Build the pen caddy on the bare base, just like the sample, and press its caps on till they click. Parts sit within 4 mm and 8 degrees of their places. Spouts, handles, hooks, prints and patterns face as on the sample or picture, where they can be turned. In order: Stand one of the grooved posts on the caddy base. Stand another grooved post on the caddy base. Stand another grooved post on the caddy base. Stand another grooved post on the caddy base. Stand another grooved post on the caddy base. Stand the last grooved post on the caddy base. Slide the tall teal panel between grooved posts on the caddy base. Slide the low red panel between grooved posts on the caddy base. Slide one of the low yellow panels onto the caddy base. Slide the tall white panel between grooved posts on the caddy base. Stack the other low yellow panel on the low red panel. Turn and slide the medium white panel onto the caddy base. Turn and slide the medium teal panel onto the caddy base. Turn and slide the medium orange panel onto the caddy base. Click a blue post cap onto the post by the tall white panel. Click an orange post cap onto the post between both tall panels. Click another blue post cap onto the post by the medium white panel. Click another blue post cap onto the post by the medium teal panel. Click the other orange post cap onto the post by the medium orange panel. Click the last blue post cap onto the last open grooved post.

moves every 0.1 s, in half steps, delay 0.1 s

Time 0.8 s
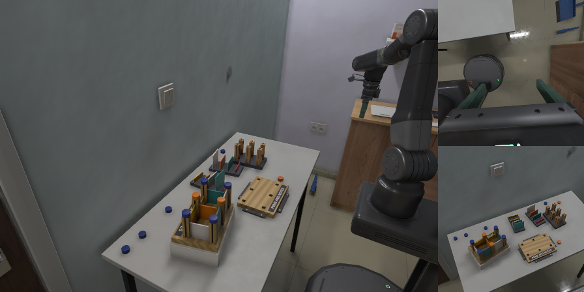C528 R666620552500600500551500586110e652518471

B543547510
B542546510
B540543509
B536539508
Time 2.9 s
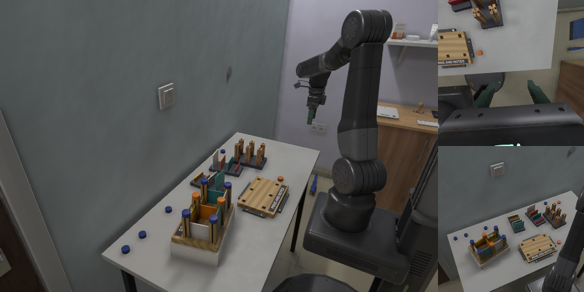C528 R605624538500600500546500589068e605519458

R401530501
R401530501501496502500
R402530498
R402530498501498502500
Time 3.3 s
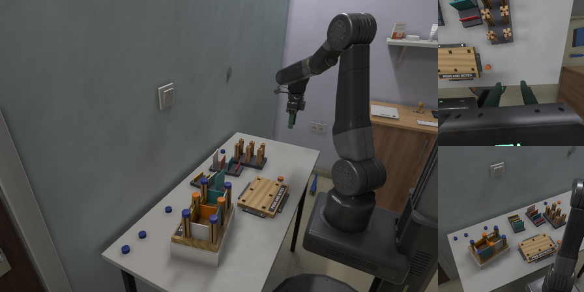C528 R580632538500600500543500590040e594521463

R403530500500496500500
R404532499500496500500
R413534498501496502500
R423534499
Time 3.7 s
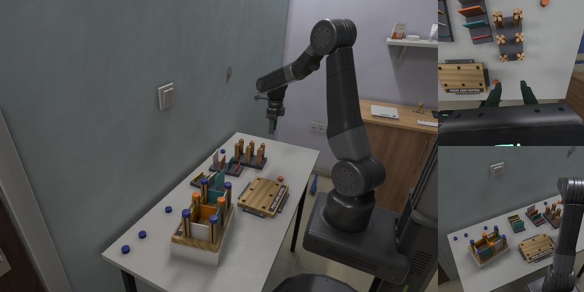C528 R559640539500600500540500592040e584526468

R444532498
R463528498
R485520499
R497514497
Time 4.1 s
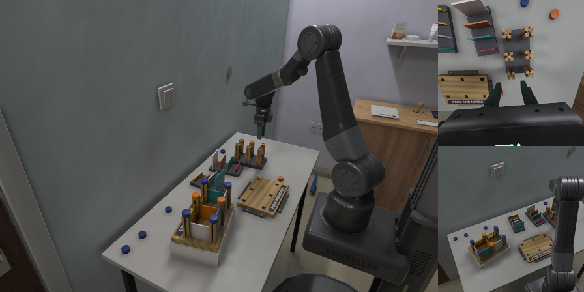C528 R550646539500600500540500592040e578530472

R501508497
hold
hold
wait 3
R502496495
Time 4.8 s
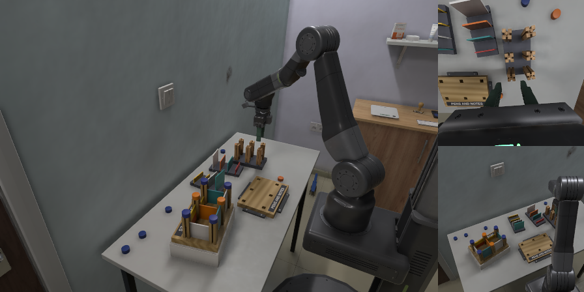C528 R550647539500600500540500592040e577530472

hold
hold
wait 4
R503512497
R506530498
